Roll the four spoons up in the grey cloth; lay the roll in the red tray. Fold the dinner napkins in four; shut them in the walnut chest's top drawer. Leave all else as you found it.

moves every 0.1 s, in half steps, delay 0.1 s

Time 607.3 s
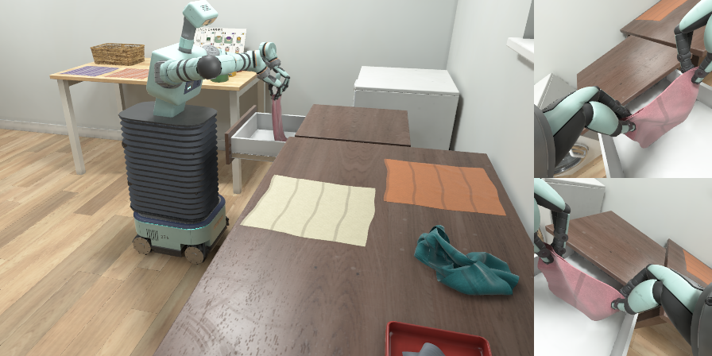C526 R509627737497596528596510475000t512531605i514542605m504541606e444579669 L517627768484596477403490524000t513470605i520459605m504459607e495612852

R485508503 L485506503
R489504503501500503500 L490504502501500503500
L495500502
hold
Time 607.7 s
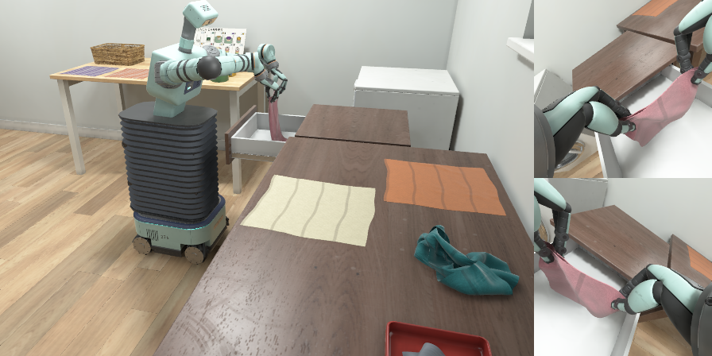C526 R506630738493596528596514475000t512531605i514542605m504541606e444579669 L513630769481596478404486525000t513470605i520459605m504459607e494614853

hold
hold
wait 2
R493500501 L493500501
R490504502 L489504503502500501500
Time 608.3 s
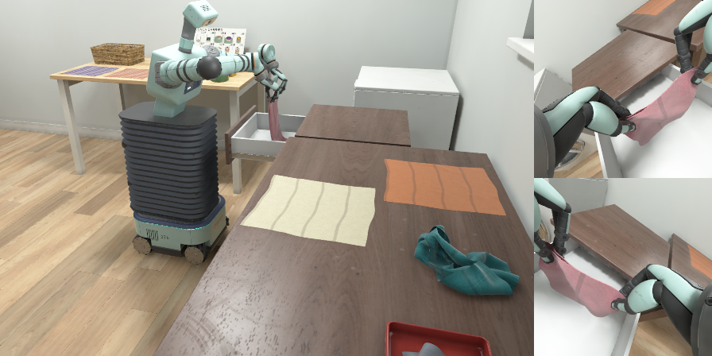C526 R505630738493596528596514475000t512531605i514542605m504541606e444579669 L513630769480596478404486525000t513470605i520459605m504459607e494614853

R485508503501500503500 L485506503503500504500
R479510505502500505500 L479510505502500505500
R474514506502500508500 L474514506501500507500
R471518507502500508500 L471518507502500508500
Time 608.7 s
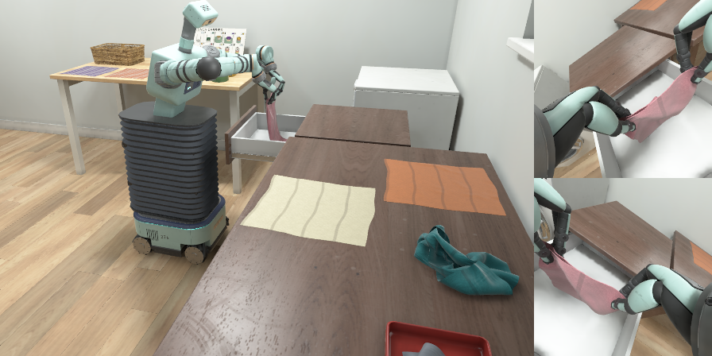C526 R502632739491595529595517475000t512531605i514542605m504541606e443580668 L510632770477595479405483524000t513470605i520459605m504459607e494614854

R468520508502500508500 L469518506502500508500
R469518506502500508500 L468518508502500508500
R469518506502500510500 L468518508502500508500
R468520508502500510500 L468520508502500510500e495518504
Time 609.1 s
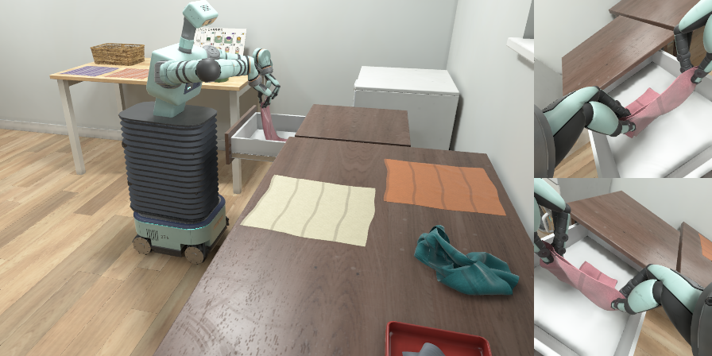C526 R495637740485594531594523476000t512531605i514542605m504541606e443581668 L503637772472594481406476524000t513470605i520459605m504459607e493615856

R468520508502500508500 L468520508502500510500
R469520506502500508500 L471518507502500508500
R468518508502500508500 L471518507502500508500
R468518508502500508500 L467518507502500508500
